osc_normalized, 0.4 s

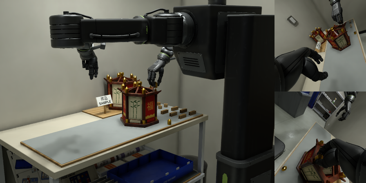R 462 -71 208, 0 0 -100, 0 100 0, 12, tips 12 31 104, 17 56 106, 3 55 105, -8 34 55, -18 33 50. L 451 275 285, 0 0 -100, -76 65 0, 34, tips 13 -16 104, 20 -63 106, 5 -63 105, -8 -34 56, -18 -33 50. Base. Camera -704 883 507, 79 -57 -22, -58 -81 0

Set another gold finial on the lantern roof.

[0.000, 0.002, -0.089, 0.000, 0.000, 0.000, 1.00, 0.000, 0.000, 0.000, 0.000, 0.000, 0.000, 0.000, 0.000, 0.000, 0.000, 0.000, 0.000, 0.000, 0.000, 0.000, 0.000, 0.000, 0.000, 0.000, 0.000, 0.000, 0.17, 0.000, 0.000, 0.000, 0.000, 0.000, 0.000, 0.000, 0.000, 0.000, 0.000, 0.000, 0.000, 0.000, 0.000, 0.000, 0.000, 0.000, 0.000]
